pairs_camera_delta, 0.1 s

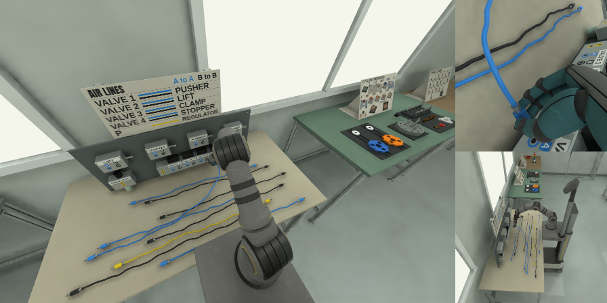R -66 62 873, 8 34 94, -89 44 -9, 9, tips 11 28 104, 20 50 105, 5 50 106. Base. Camera 760, 0 -69 -72

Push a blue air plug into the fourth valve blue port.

position x=-3 y=-3 z=+11 grip=-9 thumb thumb_x=+2 thumb_y=+12 thumb_z=-4 index index_x=-1 index_y=-7 index_z=-2 middle middle_x=+0 middle_y=-7 middle_z=-4 | base forward=+0 left=+0 turn_left=+0.0
